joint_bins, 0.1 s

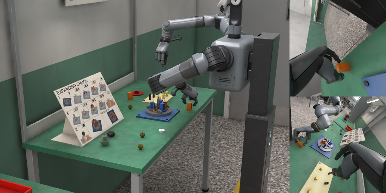R joints 94 80 -94 87 144 -70 -76, 570 -284 252, 0 0 -100, -1 100 0, 15, tips 17 24 123, 25 69 125, 6 44 75, -13 41 66. L joints 58 24 -79 107 86 -49 -88, 345 -188 50, 25 -48 -84, 93 35 7, 22, tips 17 -20 123, 26 -73 125, 6 -44 75, -13 -40 66. Torso joints 696. Base. Camera -458 1934 813, 44 -84 -31, -89 -46 0

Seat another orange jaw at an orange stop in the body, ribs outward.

128 128 128 128 128 128 128 40 128 128 128 128 128 128 128 128 128 128 128 128 128 128 128 128 128 128 128 55 128 126 128 128 130 128 128 128 128 128 128 128 128 128 128 128
